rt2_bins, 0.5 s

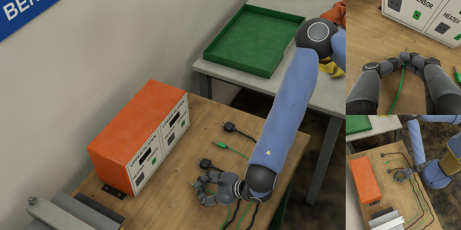R 867 -98 30, 80 -13 -58, 4 -96 27, 0, tips 0 -10 173, 15 -1 171, -15 20 178. Base. Camera 553 582 1200, 34 -60 -72, -91 -41 -9

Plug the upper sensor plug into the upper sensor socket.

0 184 122 163 128 131 126 255 128 128 128 128 128 128 128 128 128 128 128 128
